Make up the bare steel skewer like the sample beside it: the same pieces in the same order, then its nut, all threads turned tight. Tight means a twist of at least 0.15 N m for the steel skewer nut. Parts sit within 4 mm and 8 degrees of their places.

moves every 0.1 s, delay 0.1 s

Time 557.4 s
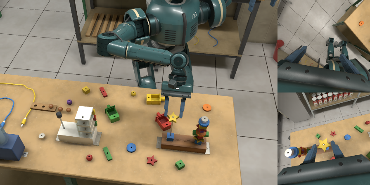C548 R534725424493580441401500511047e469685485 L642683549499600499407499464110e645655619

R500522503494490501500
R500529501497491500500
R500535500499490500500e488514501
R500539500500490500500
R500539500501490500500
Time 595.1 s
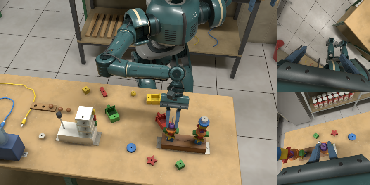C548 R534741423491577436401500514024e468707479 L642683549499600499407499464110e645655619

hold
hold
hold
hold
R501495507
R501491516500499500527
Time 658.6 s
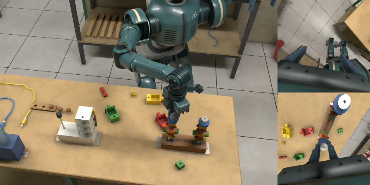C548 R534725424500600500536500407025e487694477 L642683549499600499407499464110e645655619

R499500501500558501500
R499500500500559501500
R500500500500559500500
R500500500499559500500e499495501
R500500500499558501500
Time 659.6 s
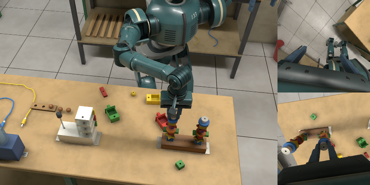C548 R534725425501600500401500513025e487692478 L642683549499600499407499464110e645655619

R499500500500558501500
R500500500500559501500
R500500500500558501500
R500500501500558501500
R500500501500558501500
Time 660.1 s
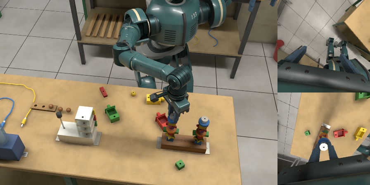C548 R534725424501600500472500596025e486691478 L642683549499600499407499464110e645655619

R500500500500556501500
R500500500500543501500
R500500500500527500500
R500500500500513500500
R500500500500505500500
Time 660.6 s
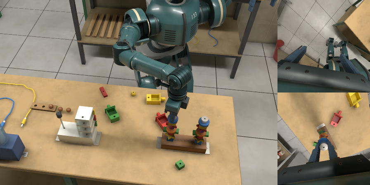C548 R534725425500600500544500590025e487691478 L642683549499600499407499464110e645655619

hold
hold
R500500500500492500511
R500500500500482500500
R500500500501465500500
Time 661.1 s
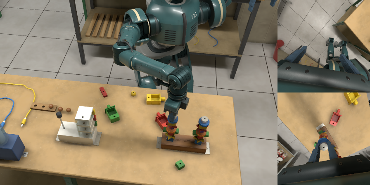C548 R534725425500600500540500592030e487691478 L642683549499600499407499464110e645655619

R500500500501451500500
R500500500500444500500e500498501
R500500500500442500500
R499499500500441499500
R500500500501441499500
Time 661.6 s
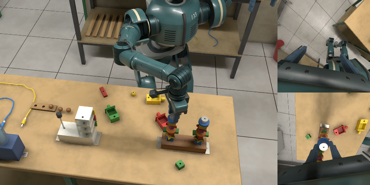C548 R534725425500600500453500588036e487691478 L642683549499600499407499464110e645655619

R499500500501441500500
R500500500500441500500
R500500500500442500500
R500500500500442500500
R501500500500442500500
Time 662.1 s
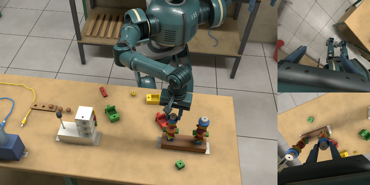C548 R534725425499600500400499504036e487692478 L642683549499600499407499464110e645655619

R500500500501442499500
R500501500501441499500
R500501500500442500500
R500500500500442500500
R500499500500442500500
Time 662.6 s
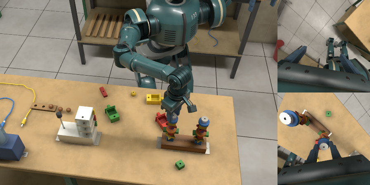C548 R534725425500600500447499415036e487693478 L642683549499600499407499464110e645655619

R500500500501442500500
R500500500501442500500
R500500500501441499500
R500500500500441499500
R500500500500442500500
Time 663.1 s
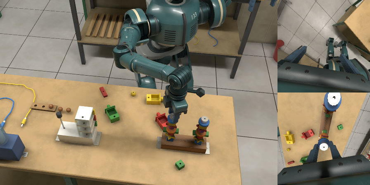C548 R534725425500600500546500411036e487694477 L642683549499600499407499464110e645655619

R500500500500442500500
R500500500501442500500
R500500500501442500500
R501500500500442500500
R500500500500444499500
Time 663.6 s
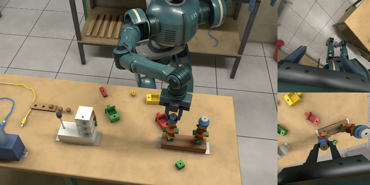C548 R534725425500600500600500494036e487695477 L642683549499600499407499464110e645655619

R500500500500457500500
R500500500500474500464
R501500500500494500500
R500500500500513500500
R500500500500534500500e499497501
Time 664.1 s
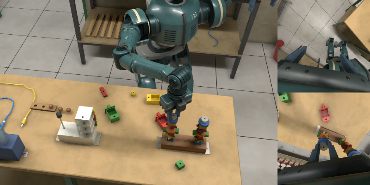C548 R534725425500600500591500542025e487695477 L642683549499600499407499464110e645655619

R500500500500548500500
R499500500500556500500
R499500500500557501500
R500500500500557501500
R500500500500557501500
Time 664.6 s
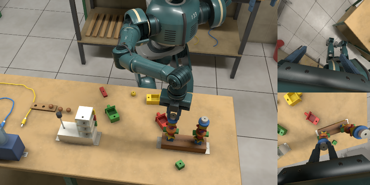C548 R534725425501600500590499456025e487694477 L642683549499600499407499464110e645655619

R499500500500557501500
R499500500500558501500
R499500500500558501500
R500500501500558501500
R500500501500558501500e500495502
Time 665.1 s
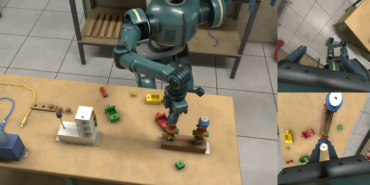C548 R534725424500600500510500400025e487694477 L642683549499600499407499464110e645655619

R500500501500558501500
R500500500500558500500
R500500500499558500500
R500500500499558500500
R500500500499558501500
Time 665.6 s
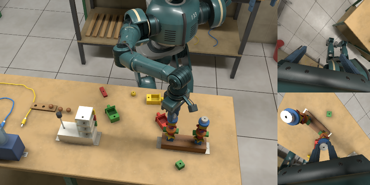C548 R534725425500600500420500441025e487692478 L642683549499600499407499464110e645655619

R500500500500557501500
R500500500500558501500
R499500500500558500500
R500500500499558500500
R500500500499558501500
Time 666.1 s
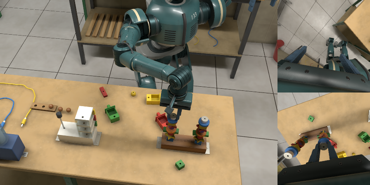C548 R534725425500600500407500537024e487692478 L642683549499600499407499464110e645655619

R500500500500559501500
R500500500500558500500
R499500500500557500500
R499500500500544500500
R500500500500529500500
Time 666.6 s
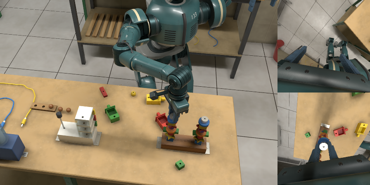C548 R534725425500600500480500598025e487691478 L642683549499600499407499464110e645655619

R500500500500514500500
hold
hold
R500500500500502501520
hold
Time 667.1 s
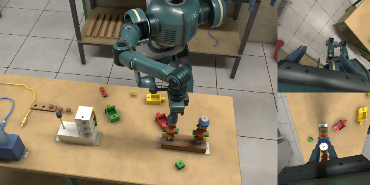C548 R534725425501600500497500600025e487691478 L642683549499600499407499464110e645655619

R500500500500501500500
hold
R500499500
R501492500
R500481501
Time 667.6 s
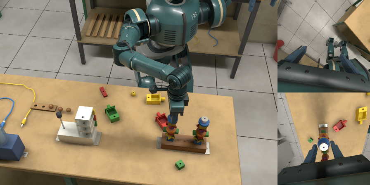C548 R534725425500600500498500600045e487691478 L642683549499600499407499464110e645655619

R499467504
R497460510e504475509
R491463525e483470514
R484473539e463471519
R480483546e455474523
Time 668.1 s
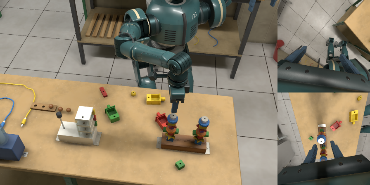C548 R532708432500600500498500600045e482679484 L642683549499600500407499464110e645655619

R481489545e459476526
R486494536e470482522
R491497525e481491514
R495499513
hold
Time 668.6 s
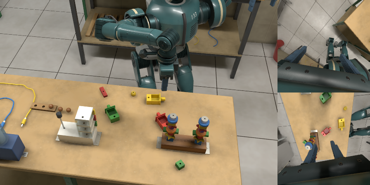C548 R525704450500600500498500600045e468671493 L642683549499600499407499464110e645655619

hold
R500500500
hold
hold
hold
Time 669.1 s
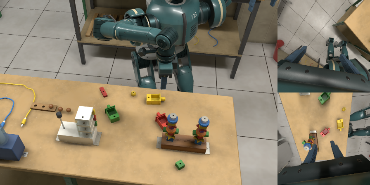C548 R524704450500600500498500600045e468671493 L642683549499600499407499464110e645655619

hold
hold
hold
hold
hold
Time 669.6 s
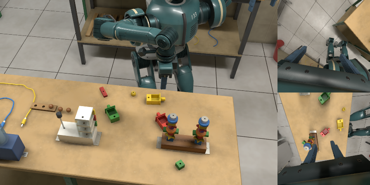C548 R524704450500600500498500600045e468671493 L642683549499600499407499464110e645655619

done
